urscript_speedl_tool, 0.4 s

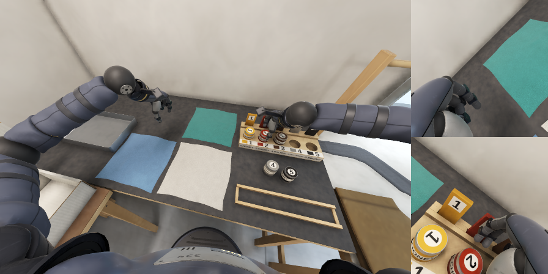R 273 443 409, -1 100 5, 22 -4 97, 57, tips 15 11 124, 24 83 126, 6 83 125, -10 40 66, -21 39 59. L -171 378 440, 0 100 0, -40 0 -92, 34, tips 15 -13 125, 15 -81 125, 6 -44 74, -10 -40 66, -22 -39 59. Base. Head 5 50. Camera 1391, 0 77 64, 100 0 0

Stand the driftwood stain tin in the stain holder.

speedl(in_tool([0.000, -0.007, -0.088, 0.00, -0.05, 0.02]), a=5) # right
rq_move(85) # right
set_thumb([0.000, -0.009, 0.000]) # right
set_index([0.000, 0.006, 0.000]) # right
set_middle([0.000, 0.006, 0.000]) # right
set_ring([0.000, 0.000, 0.000]) # right
set_little([0.000, 0.000, 0.000]) # right
speedl(in_tool([0.000, 0.000, 0.000, 0.00, 0.00, 0.00]), a=5) # left
rq_move(164) # left
set_thumb([0.000, 0.000, 0.000]) # left
set_index([0.000, 0.000, 0.000]) # left
set_middle([0.000, 0.000, 0.000]) # left
set_ring([0.000, 0.000, 0.000]) # left
set_little([0.000, 0.000, 0.000]) # left
set_base([0.000, 0.000, 0.000])
set_head([0.00, 0.00])
